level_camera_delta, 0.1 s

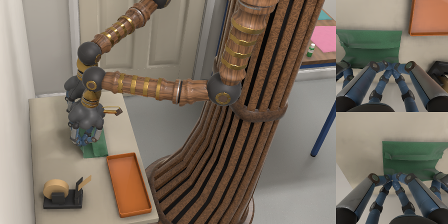R -237 1138 1221, -18 98 -5, -49 -13 -86, 5, tips 0 -12 179, 13 0 179, 0 13 179, -13 1 180. L -201 1140 1084, -18 98 -4, 85 13 -50, 3, tips 0 11 178, 12 0 178, -1 -12 177, -12 -1 178. Base. Camera 1213, 7 67 74, 99 -10 0

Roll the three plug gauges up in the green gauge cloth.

R524499507498500507496t500502499i498501499m500498499r502499499 L526500506498500507497t500493496i489499494m501510494r512501493 B500500500
